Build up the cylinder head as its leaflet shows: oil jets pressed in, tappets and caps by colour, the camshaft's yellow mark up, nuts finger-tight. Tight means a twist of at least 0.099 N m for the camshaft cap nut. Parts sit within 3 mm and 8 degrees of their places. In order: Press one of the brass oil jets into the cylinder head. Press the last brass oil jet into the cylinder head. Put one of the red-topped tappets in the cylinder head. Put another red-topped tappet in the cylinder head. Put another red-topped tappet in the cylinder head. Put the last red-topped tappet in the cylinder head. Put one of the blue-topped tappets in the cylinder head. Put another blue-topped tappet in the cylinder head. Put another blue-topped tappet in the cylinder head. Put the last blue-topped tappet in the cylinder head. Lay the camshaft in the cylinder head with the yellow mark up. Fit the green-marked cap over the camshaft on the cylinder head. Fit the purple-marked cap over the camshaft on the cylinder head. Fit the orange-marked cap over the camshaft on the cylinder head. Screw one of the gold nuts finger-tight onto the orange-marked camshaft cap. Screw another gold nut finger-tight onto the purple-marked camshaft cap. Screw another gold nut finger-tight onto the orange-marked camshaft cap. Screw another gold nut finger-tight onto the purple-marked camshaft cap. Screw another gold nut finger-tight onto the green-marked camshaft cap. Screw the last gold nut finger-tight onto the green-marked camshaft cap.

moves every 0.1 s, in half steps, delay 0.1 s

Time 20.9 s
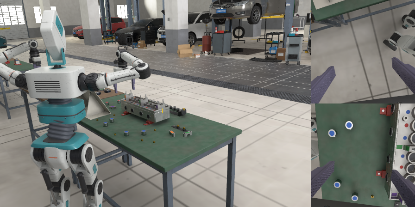C517 R440624730500600500585500553128e477577667 L276603764500600500553500415128e218562723

B504500495
B503500497
B501500498
hold
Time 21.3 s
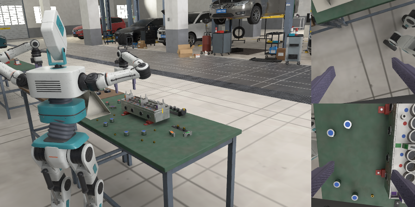C517 R441624730500600500585500552128e477577667 L277603765500600500552500415128e219562725

hold
hold
hold
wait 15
R519508495
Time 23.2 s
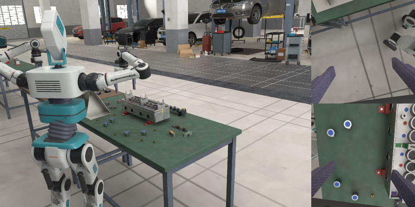C517 R441624729500600500585500552128e477577667 L277603765500600500552500415128e219562725

R540518486500504500497
R564528477500516500500
R583536471500528500474
R594540467500534500500
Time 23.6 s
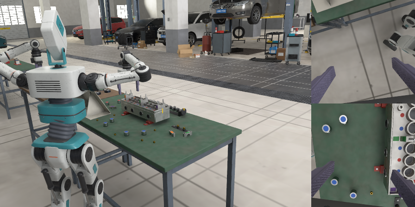C517 R454630725500600500591500542122e478584657 L277603765500600500552500415128e219562725

R596540467500534500460
R594540467500534498477
R593540469500534498474
R593540469500534498500
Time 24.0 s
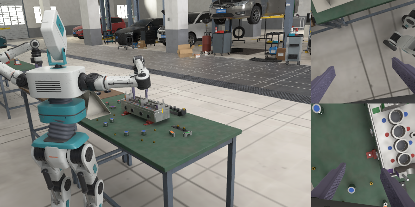C517 R472638718499600500598500521068e476591644 L277603765500600500552500415128e219562725

R593540469498534498478
R593540469498536498500e491518478
R593540469500536498500
R593540469500534498500
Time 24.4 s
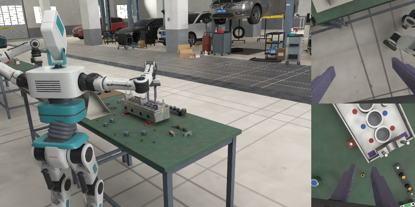C517 R495648710499600500600501490035e474594639 L277603765500600500552500415128e219562725

R593540469500534498500
R595540469500534498500
R593540469500534498500
R591542471500534498500
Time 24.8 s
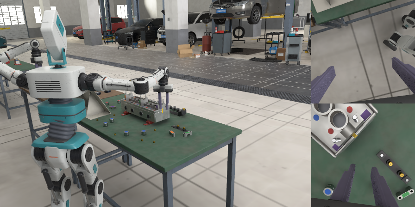C517 R515657702499600500594501465035e474593640 L277603765500600500552500415128e219562725

R587546474500534498500
R569560482500532498500
R546568488501528496500
R523558495501516496500
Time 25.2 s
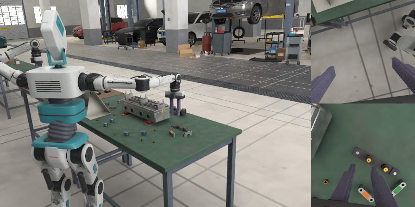C517 R529668697499600500584501446035e476591646 L277603765500600500552500415128e219562725

R508538501
R501518504
hold
R500500502
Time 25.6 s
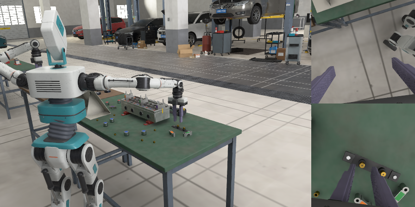C517 R531675697500600500582500442035e476591647 L277603765500600500552500415128e219562725

hold
hold
R500508502
R498520502500502500495
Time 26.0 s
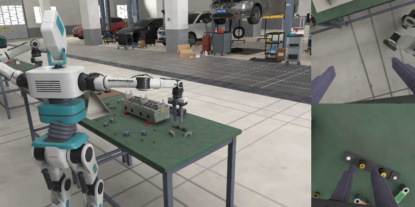C517 R531676697500600500582500442035e476591647 L277603765500600500552500415128e219562725

R498530502
R498536502500500500490
R500530502
R500520500
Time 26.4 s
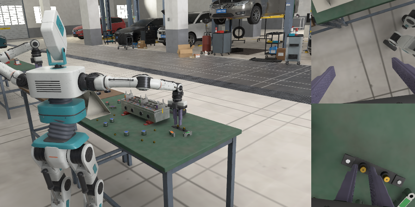C517 R530682697500600500581500442025e477591650 L277603765500600500552500415128e219562725

hold
R500502500
hold
R500500500500500500475
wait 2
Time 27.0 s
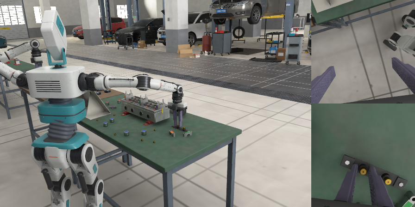C517 R530684697500600500581500442025e477591650 L277603765500600500552500415128e219562725

hold
hold
hold
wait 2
R500480500
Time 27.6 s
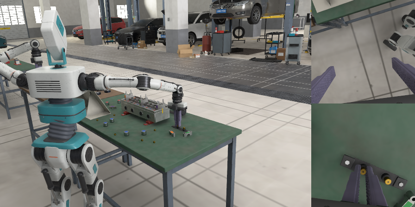C517 R530683697500600500581500442012e477591650 L277603765500600500552500415128e219562725

R498458502
R485432504
R471416508
R452418513
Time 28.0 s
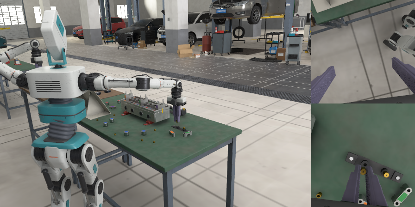C517 R526668699501600500581500442012e476592644 L277603765500600500552500415128e219562725

R433428519500500502500e488512468
R422436521e492516475
R416442522
R412450524
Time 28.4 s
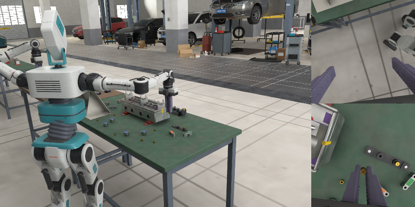C517 R512655703501600501581499442012e474594638 L277603765500600500552500415128e219562725

R407458527
R403470529
R399482528
R397492530
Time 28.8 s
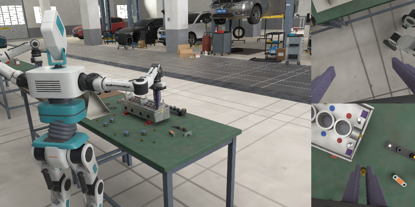C517 R491648709501600500581499442012e473594637 L277603765500600500552500415128e219562725

R398498534
R403500545
R409500554
R418502565
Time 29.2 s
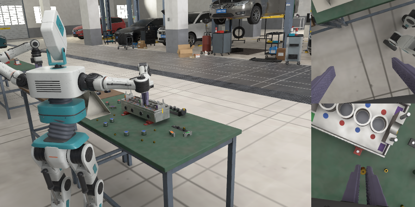C517 R471647719501600500581499442012e476591645 L277603765500600500552500415128e219562725

R427502574
R439502584e507466594
R450500592e500460599
R462498596
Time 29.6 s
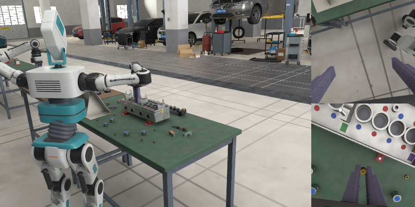C517 R458648737500600499581499442012e478583665 L277603765500600500552500415128e219562725

R468500598
R470502599
R470500599
R471500601
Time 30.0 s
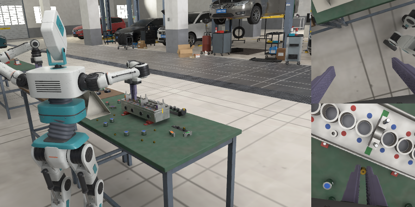C517 R451648758500600499581500442012e473578687 L277603765500600500552500415128e219562725

R472502599e459488589
R473512589e459494577
R479522574e463506563
R488528545e477508537
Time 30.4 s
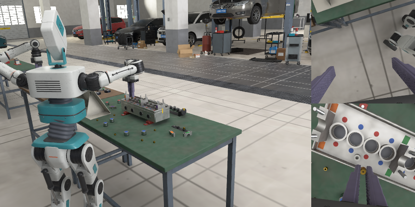C517 R445650778500600499581500442012e464577706 L277603765500600500552500415128e219562725

R497528518e492510513
R502518502
hold
hold
